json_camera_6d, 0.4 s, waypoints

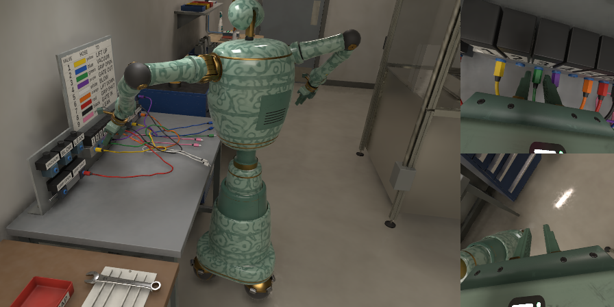R 404 -298 2022, -35 57 75, 78 -26 56, 26. L -557 -55 1567, -54 71 46, 14 -46 88, 26. Base. Camera 827, 5 -88 -47
{"right": {"position": [0.404, -0.298, 2.022], "rotation": [-0.515, -0.780, 0.356, 0.784, -0.261, 0.563], "gripper": 0.026}, "left": {"position": [-0.557, -0.055, 1.567], "rotation": [-0.832, -0.533, -0.153, 0.136, -0.463, 0.876], "gripper": 0.026}, "base": [0.000, 0.000, 0.000]}

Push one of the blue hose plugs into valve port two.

{"right": {"position": [0.405, -0.298, 2.022], "rotation": [-0.515, -0.780, 0.356, 0.784, -0.260, 0.563], "gripper": 0.026}, "left": {"position": [-0.498, -0.094, 1.544], "rotation": [-0.847, -0.531, -0.025, 0.253, -0.443, 0.860], "gripper": 0.026}, "base": [0.000, 0.000, 0.000]}
